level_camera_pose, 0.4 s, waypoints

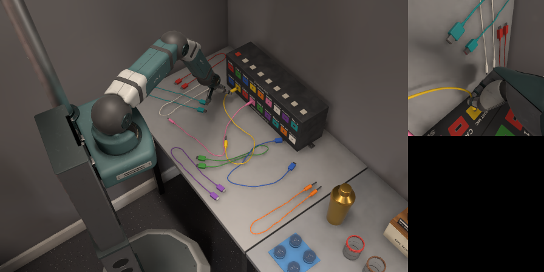R 23 1445 1390, 74 66 11, -50 44 74, 0, tips 16 37 124, 16 53 125, 6 44 73. Base. Camera 1497, -5 78 62, 100 6 0
R506861597574566511450544574000t500500500i500500500m500500500 B500500500

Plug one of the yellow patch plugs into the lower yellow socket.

R508861599575566511451544575000t501516494i502484493m500500495
